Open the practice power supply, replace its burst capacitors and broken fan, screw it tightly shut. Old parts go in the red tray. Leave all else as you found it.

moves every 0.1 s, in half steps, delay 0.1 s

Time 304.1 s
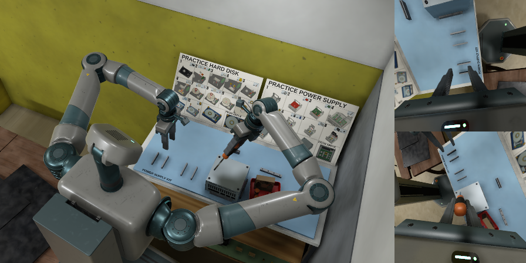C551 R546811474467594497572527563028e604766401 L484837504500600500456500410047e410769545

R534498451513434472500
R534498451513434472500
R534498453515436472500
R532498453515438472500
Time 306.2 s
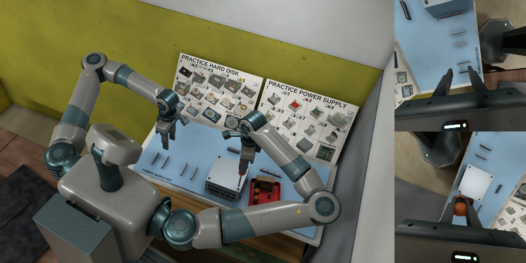C551 R557813456500600500515500599028e605766389 L484837504500600500456500410047e410769545

R498518498e500504498
R498512500
hold
R498512500
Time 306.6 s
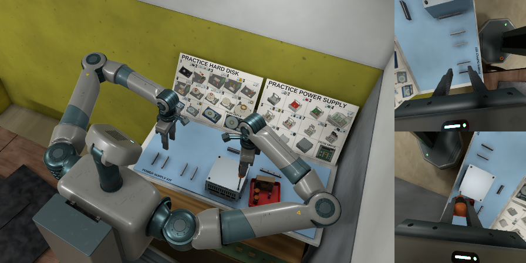C551 R557814456501600500515500599028e605765389 L484837504500600500456500410047e410769545

hold
hold
R498512500500512502500
R498512500500526502500
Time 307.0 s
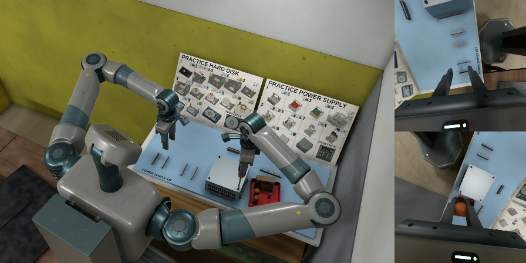C551 R557814456501600500515500599028e605765389 L484837504500600500456500410047e410769545

R498510500502546502500
R496510497502560502500
R496510497502570500500
R496510499500576500500
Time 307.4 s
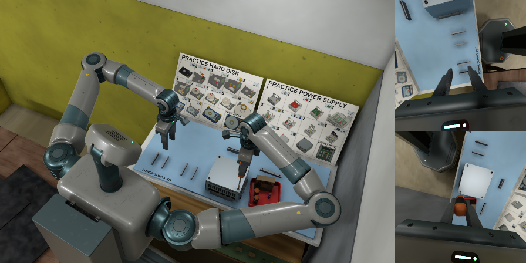C551 R557814456500600500537500593028e605765389 L484837504500600500456500410047e410769545

R496510499500578502500
R496510499500578502500e498492498
R498510500500578502500
R496510499502578502500
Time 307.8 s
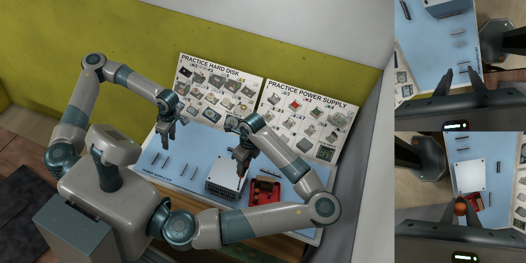C551 R557814456501600500571500570028e605763388 L484837504500600500456500410047e410769545

R496510499502580502500
R496510499502580500500
R496510499500580502500
R496510499500578502500
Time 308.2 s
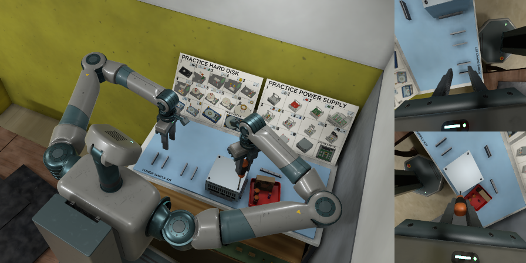C551 R557814456500600500594500535028e605762388 L484837504500600500456500410047e410769545

R498510500500578502500
R496510499500578500500
R496508499500578500500e498490500
R496508499500578500500
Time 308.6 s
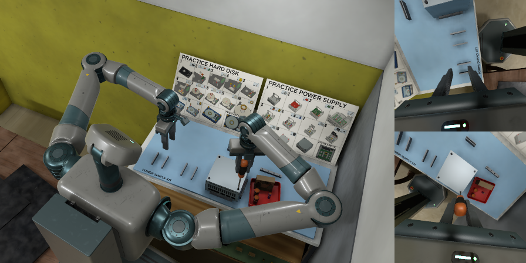C551 R557815456500600500600500494028e605761388 L484837504500600500456500410047e410769545

R498508500502580502500
R498508500502580502500
R498508500502580502500
R498508500500580502500
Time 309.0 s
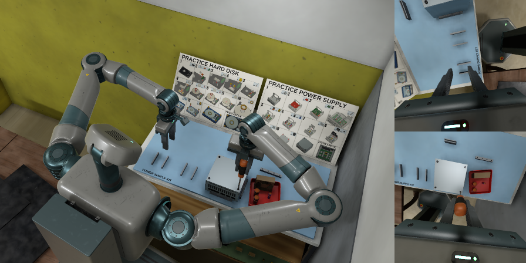C551 R557815456500600500589500455028e605759387 L484837504500600500456500410047e410769545

R498508502500580500500
R498508502500578500500
R498508500500566500500
R498508500502552500500
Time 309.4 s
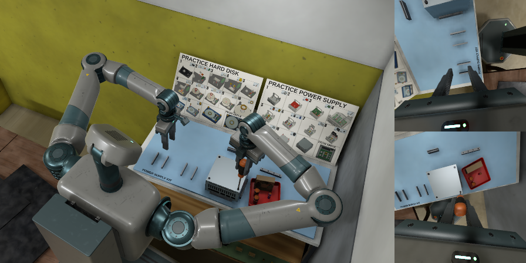C551 R557815456500600500564499423028e604758387 L484837504500600500456500410047e410769545

R498508500502540502500
R498508500502534502500e499496496
R498508500500532502500
R498508500500530500500
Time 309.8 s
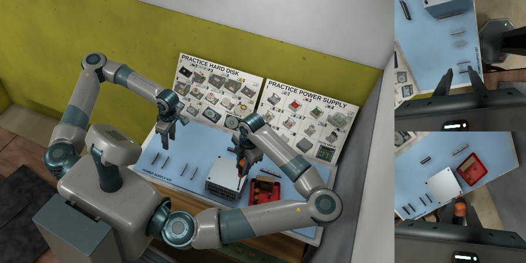C551 R557815456500600500547500412028e604757387 L484837504500600500456500410047e410769545

R498508500500530500500
R498508500500530500500
R498508500502530502500
R498508500502530502500
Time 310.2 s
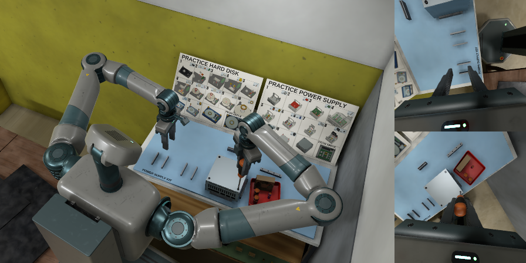C551 R557815456501600500535500406028e604756387 L484837504500600500456500410047e410769545

R498508500502532502500
R498508500500532502500
R498508500500532500500
R498498500500496500500
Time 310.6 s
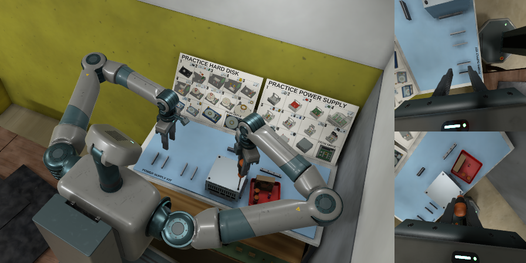C551 R557815456500600500521500402028e604756387 L484837504500600500456500410047e410769545

hold
hold
hold
hold
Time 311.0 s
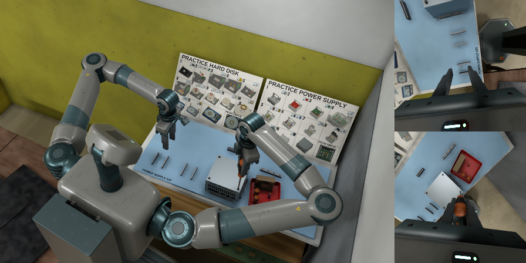C551 R557815456500600500524500403028e604756387 L484837504500600500456500410047e410769545

R498482500500496500500
R498468502500492500500
R499466504500482500500
R501476508500468500500
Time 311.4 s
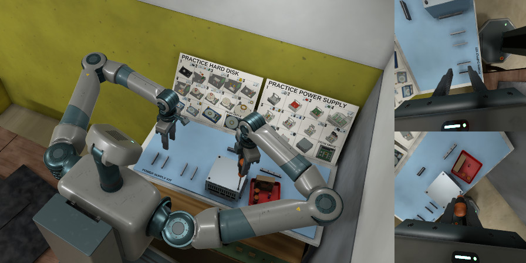C551 R557812456500600500527500404028e604755387 L484837504500600500456500410047e410769545

R504490513500452498500
R507496517500438498500
R508498524500424498500e501508520
R510498528500412500500e500512524
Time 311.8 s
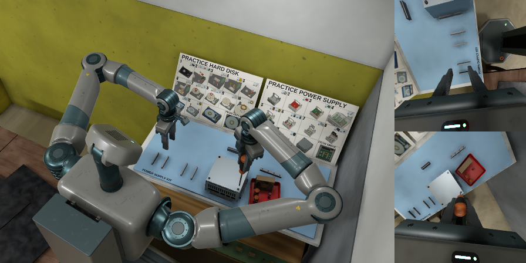C551 R558810459500600500551500414028e604756389 L484837504500600500456500410047e410769545

R511500532500396500500e500512526
R515500535500384500500e499516530
R516500537500372498500e499518532
R518500539500364498500e498520536
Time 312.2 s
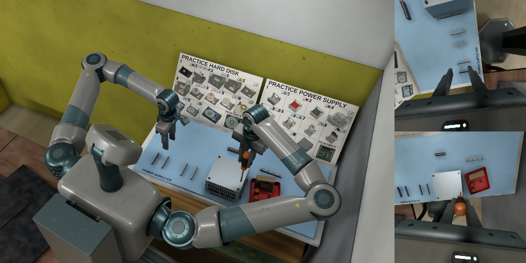C551 R560810464500600500588500453028e604758393 L484837504500600500456500410047e410769545

R516500541500360498500e498520538
R515498543500358500500e498520536
R518500541500360498500e496518538
R516500541500366498500e496518536
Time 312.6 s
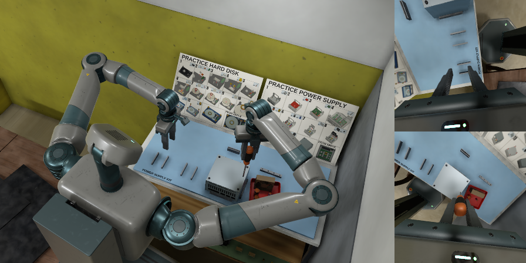C551 R563811470500600500597500526028e603761398 L484837504500600500456500410047e410769545

R514500537500376498500e497518532
R513498533500388500500e495514532
R512498528500400500500
R510498524500414500500
